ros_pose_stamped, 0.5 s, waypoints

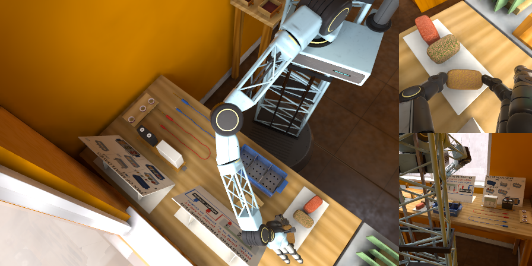R 707 234 55, -32 52 -79, 85 53 0, 74, tips 0 -52 176, 30 111 168, 0 46 178, -30 107 171. Base. Camera 950 11 1526, -33 -22 -92, -43 90 -6
pose: {position: {x: 0.7071, y: 0.2338, z: 0.0553}, orientation: {x: -0.459, y: -0.827, z: -0.159, w: 0.282}}
gripper: {position: 0.0744}
thumb: {thumb_x: 0.0000, thumb_y: -0.0521, thumb_z: 0.1757}
index: {index_x: 0.0303, index_y: 0.1112, index_z: 0.1679}
middle: {middle_x: 0.0000, middle_y: 0.0456, middle_z: 0.1776}
ring: {ring_x: -0.0303, ring_y: 0.1075, ring_z: 0.1706}
base: {forward: 0.0000, left: 0.0000, turn_left: 0.000}

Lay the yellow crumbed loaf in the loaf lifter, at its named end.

pose: {position: {x: 0.7074, y: 0.2335, z: 0.0690}, orientation: {x: -0.459, y: -0.827, z: -0.159, w: 0.282}}
gripper: {position: 0.0562}
thumb: {thumb_x: 0.0000, thumb_y: -0.0443, thumb_z: 0.1753}
index: {index_x: 0.0303, index_y: 0.1033, index_z: 0.1727}
middle: {middle_x: 0.0000, middle_y: 0.0329, middle_z: 0.1767}
ring: {ring_x: -0.0303, ring_y: 0.1096, ring_z: 0.1693}
base: {forward: 0.0002, left: 0.0000, turn_left: 0.000}
